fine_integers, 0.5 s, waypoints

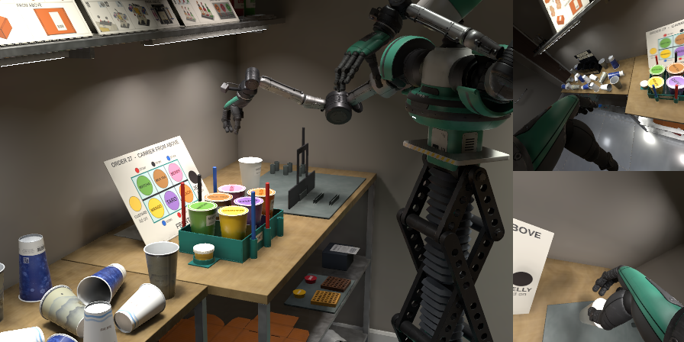R 497 -576 279, 0 0 -100, 25 -97 0, 29, tips 15 25 124, 24 68 125, 6 69 126, -10 40 66, -22 39 59. L 413 179 530, 0 0 -100, -100 0 0, 96, tips 15 12 123, 21 -106 124, 4 -106 125, -13 -107 122, -28 -104 102. Base. Camera 1235 1631 754, -34 -90 -26, -94 35 -1
49657,-57639,27865,31131,3967,15,2871,1506,2505,12410,2393,6849,12527,590,6904,12558,-991,3994,6587,-2178,3929,5918,41257,17896,52980,22206,-22200,14,9600,1508,1198,12309,2110,-10565,12424,397,-10619,12530,-1254,-10691,12154,-2814,-10438,10221,0,0,0

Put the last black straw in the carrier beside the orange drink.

35031,-71056,28036,31477,4059,13,2882,1511,2481,12412,2390,6794,12533,586,6822,12560,-998,4008,6558,-2106,3938,5864,41236,17854,53001,22218,-22208,9,9600,1504,1197,12309,2112,-10565,12424,394,-10619,12530,-1257,-10691,12154,-2816,-10438,10222,-4,-20,-5
